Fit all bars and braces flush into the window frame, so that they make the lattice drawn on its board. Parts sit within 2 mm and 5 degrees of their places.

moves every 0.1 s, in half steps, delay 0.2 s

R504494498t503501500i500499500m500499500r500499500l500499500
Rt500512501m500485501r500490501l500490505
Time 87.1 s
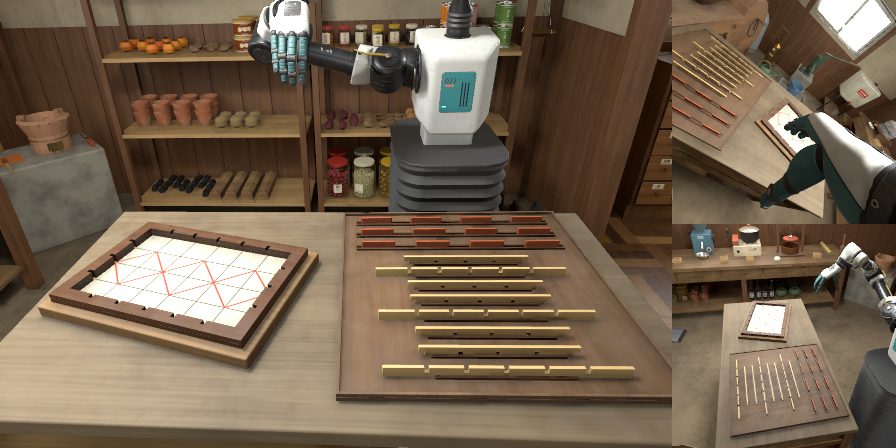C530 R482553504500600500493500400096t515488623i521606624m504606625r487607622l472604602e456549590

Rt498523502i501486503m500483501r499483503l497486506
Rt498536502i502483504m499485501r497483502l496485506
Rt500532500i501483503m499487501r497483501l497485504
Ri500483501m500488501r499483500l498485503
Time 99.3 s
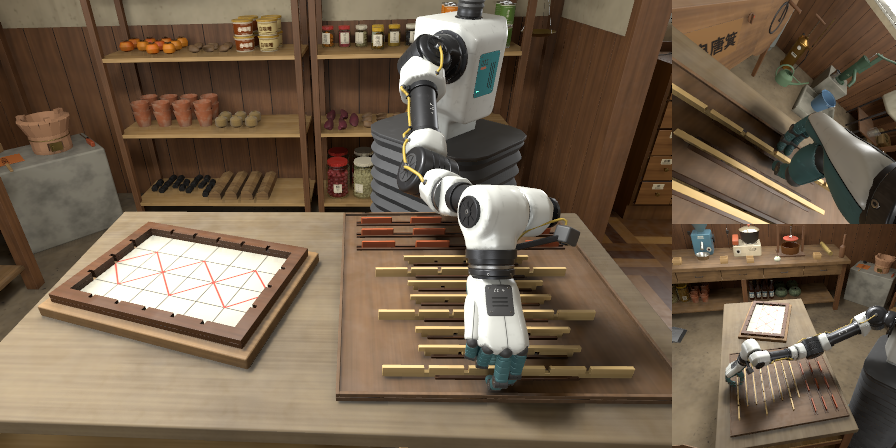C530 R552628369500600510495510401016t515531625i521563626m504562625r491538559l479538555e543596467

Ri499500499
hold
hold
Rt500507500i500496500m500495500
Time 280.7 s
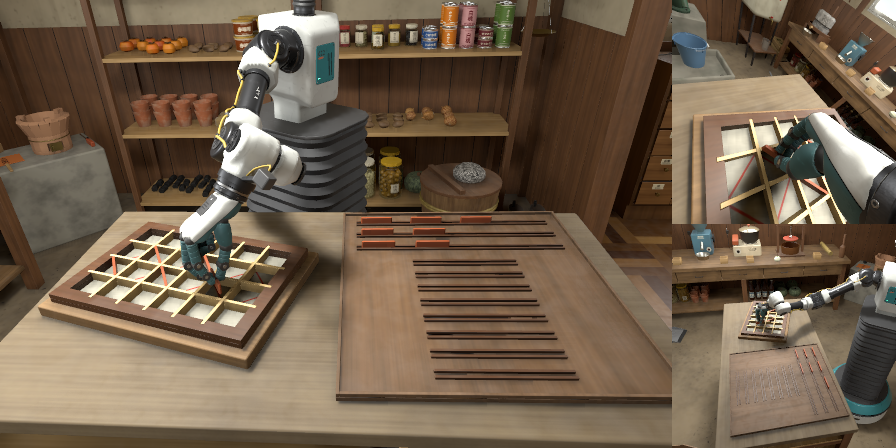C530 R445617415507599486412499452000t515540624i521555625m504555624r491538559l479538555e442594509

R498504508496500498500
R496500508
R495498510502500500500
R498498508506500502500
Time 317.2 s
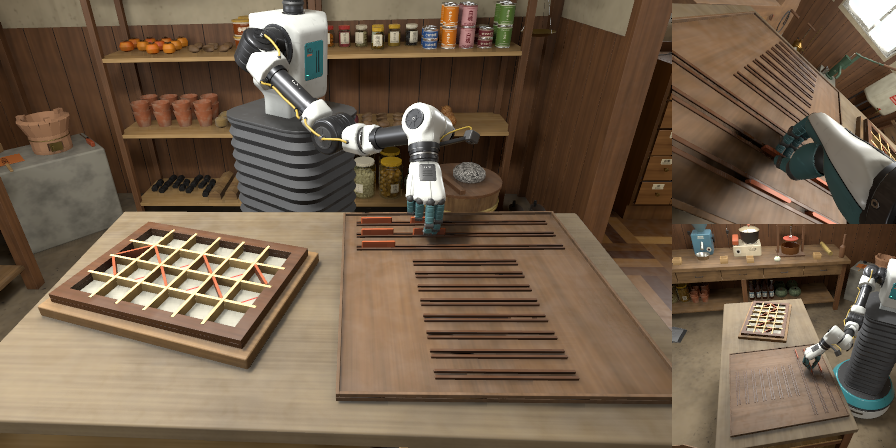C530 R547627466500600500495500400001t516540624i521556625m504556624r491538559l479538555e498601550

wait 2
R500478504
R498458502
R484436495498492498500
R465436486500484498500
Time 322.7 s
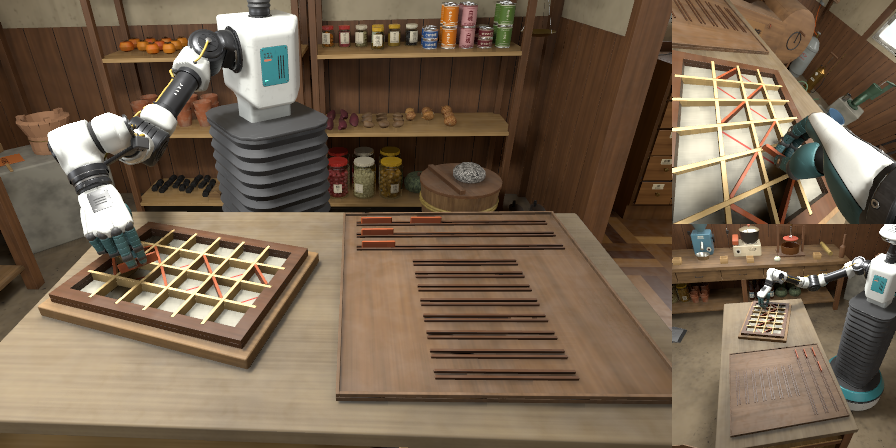C530 R406617431514599505548498412000t516541624i522556625m504555624r491538559l479538555e383594525

R496504502
R496500502
R496498500
R496498502498500506500
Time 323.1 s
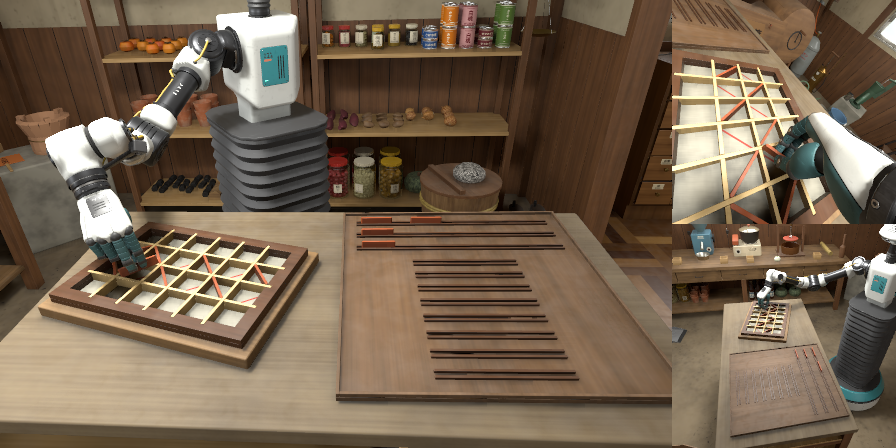C530 R405619431515599507548498412000t516541624i522556625m504555624r491538559l479538555e383594525

R500500502493500512500
R504502506491500518500
R506506506491500518500
R506506506493500516500
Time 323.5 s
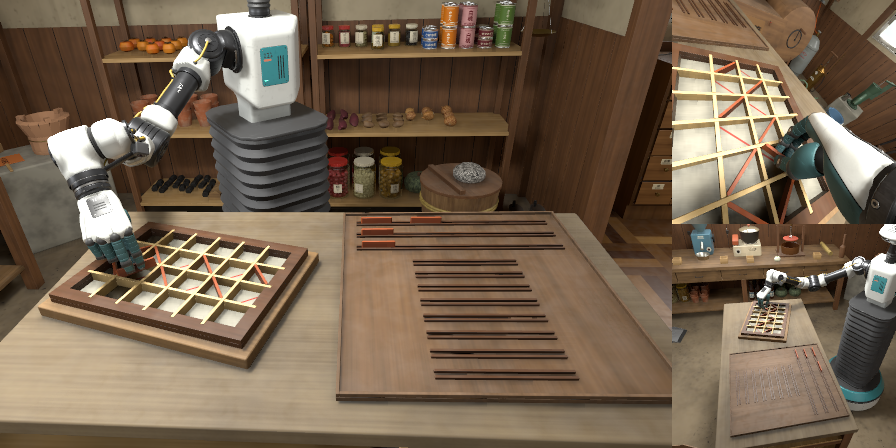C530 R405620430511599504548498412000t516541624i522556625m504555624r491538559l479538555e383595525

R506508506495500510500
R504506504498500506500
R502506504
R502504504
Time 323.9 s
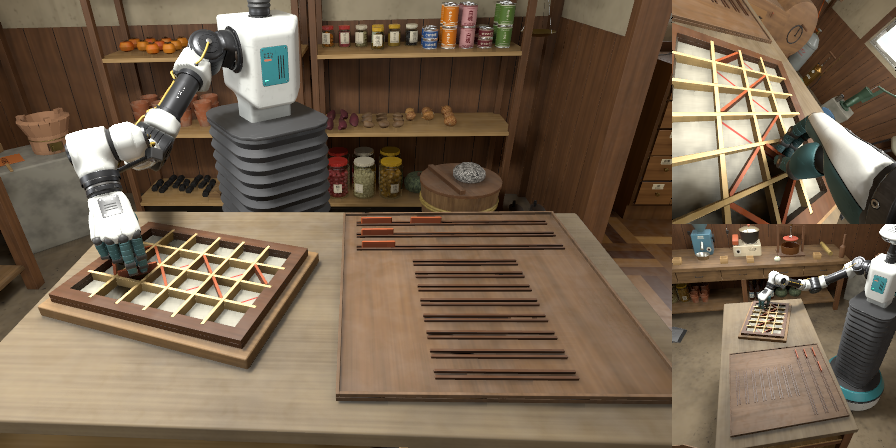C530 R405622431502600500548499412000t516541624i522556625m504555624r491538559l479538555e384598527

hold
hold
hold
Rt500495500i500503500m500503500
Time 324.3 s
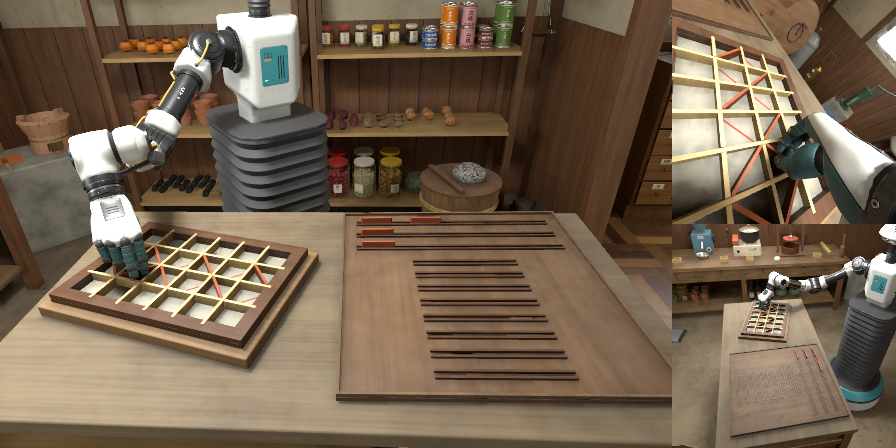C530 R405623431501600500548499412000t516541624i522556625m504555624r491538559l479538555e384599527

Rt502497499
Ri499503500
Rt501496500i500503500m500503500
Rt499494501i500501500m500503501
Rt498495501m500501501
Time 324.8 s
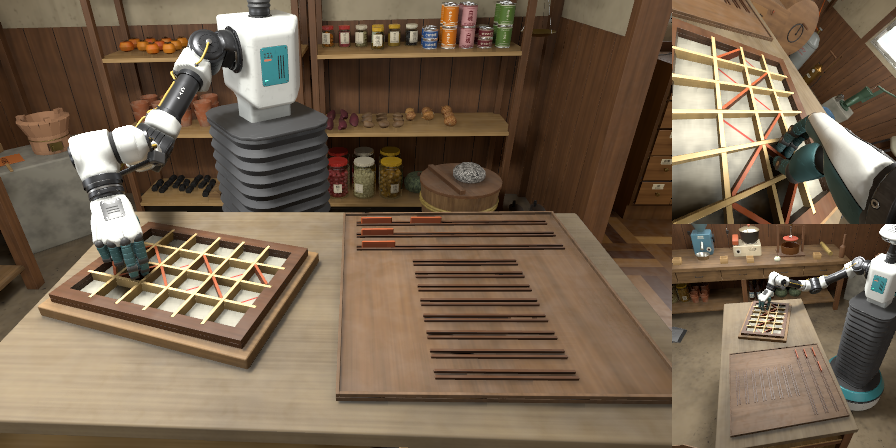C530 R405623431501600500548499412006t517538623i521559625m504558624r491538559l479538555e384599527

hold
Ri500499500
Rt499499500
hold
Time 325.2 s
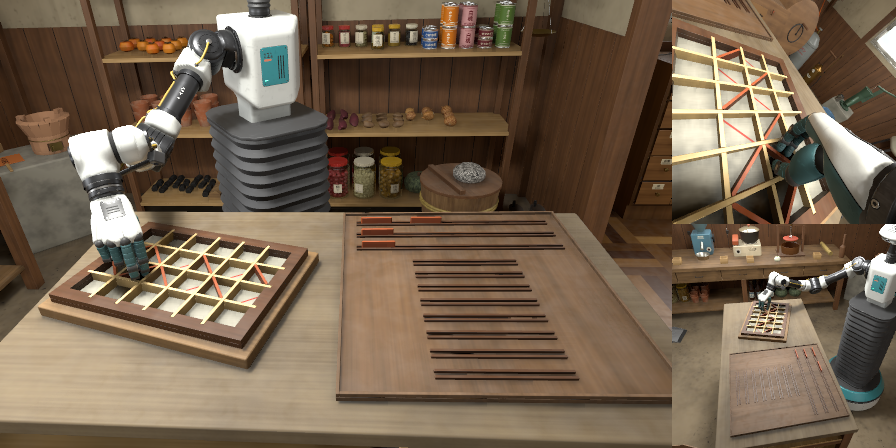C530 R405623431501600500548499412013t515532624i521560625m504560625r491538559l479538555e384599527

hold
R502478502
R508460504498502500500
R533452512498514500500
R565462521500526502500
R595476527502534502500
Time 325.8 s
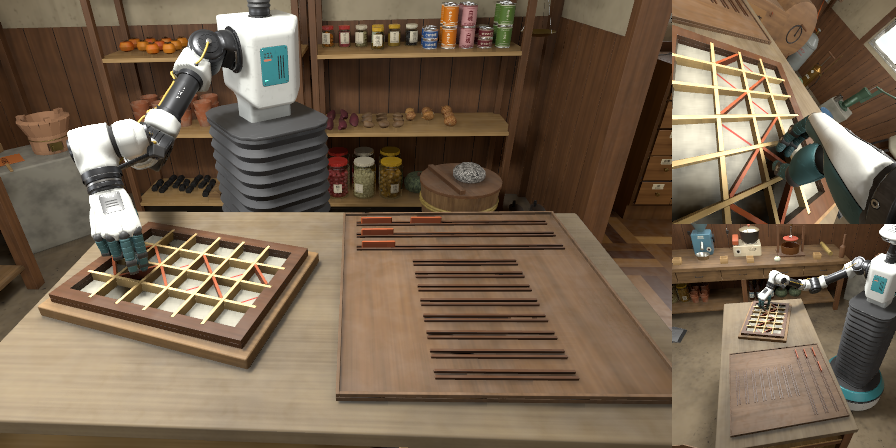C530 R406619431501600499547499412013t515532624i521559625m504560625r491538559l479538555e385598527

R609488530500538500500
R615496530500542500500
R614498532500542500500
R612496532502542502500
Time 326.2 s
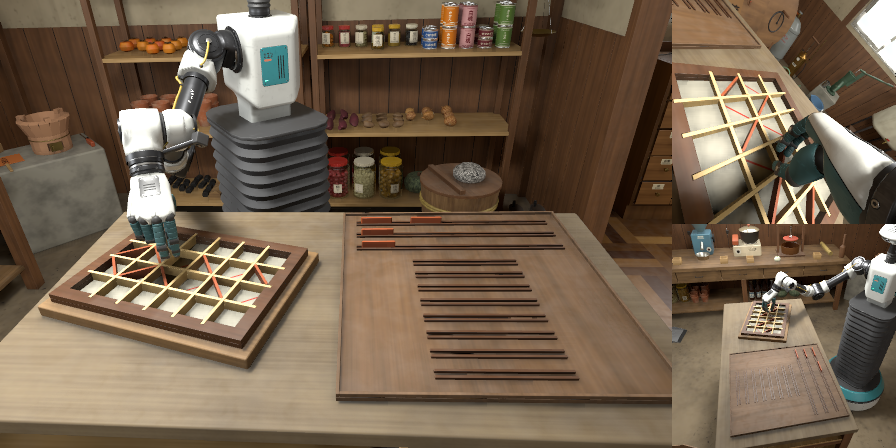C530 R427615436501600499522499402013t515532624i521559625m504560625r491538559l479538555e403606528

R610496532500542502500
R612498532500542502500
R613496530500542500500
R611496530500542500500
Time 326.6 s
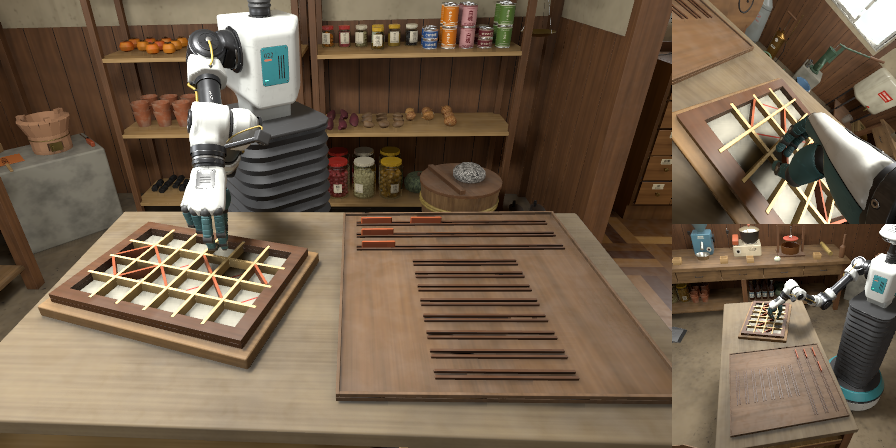C530 R446615441501600500497500400013t515532624i521559625m504560625r491538559l479538555e423609531

R609496530500542502500
R599498527500536502500
R587496525500532502500
R563498519500524500500
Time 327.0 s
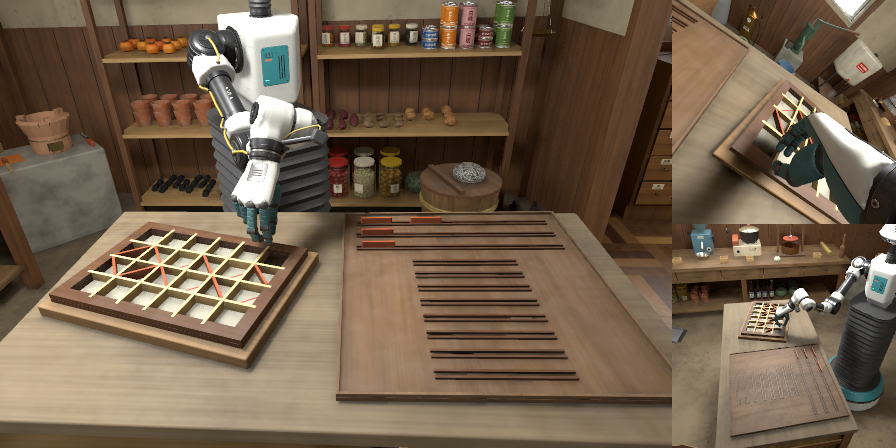C530 R467615447500600500470500405013t515532624i521559625m504560625r491538559l479538555e445605536

R545496514500518500500
R524496509
R510496505500504500500
hold
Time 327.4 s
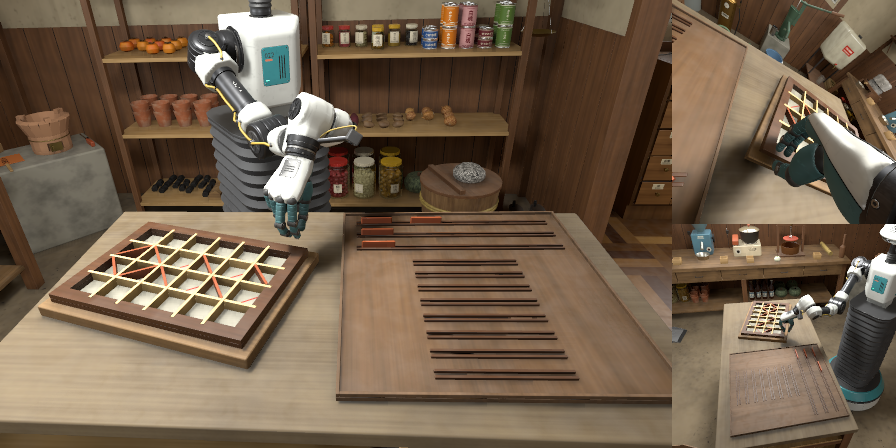C530 R479616450500600500456500410013t515532624i521559625m504560625r491538559l479538555e456598539

hold
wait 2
B500500501
B500500508
B500500523
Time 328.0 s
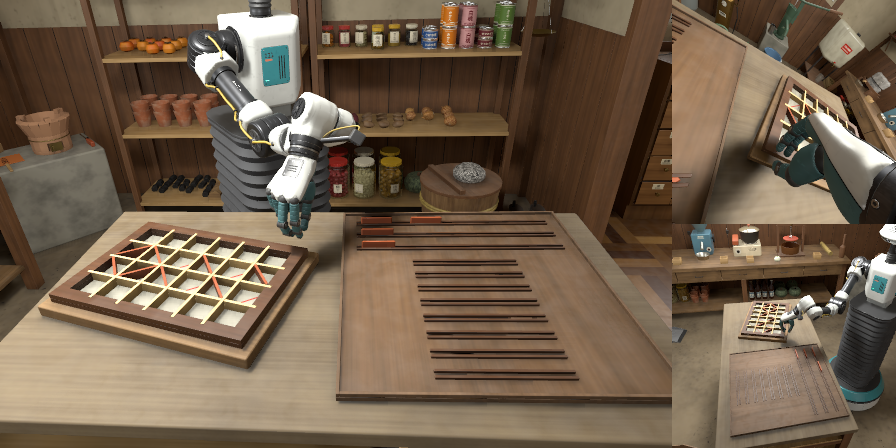C530 R479616450500600500455500411013t515532624i521559625m504560625r491538559l479538555e457597539

B500501540
R504496504 B501501554
B501501564
B501501570
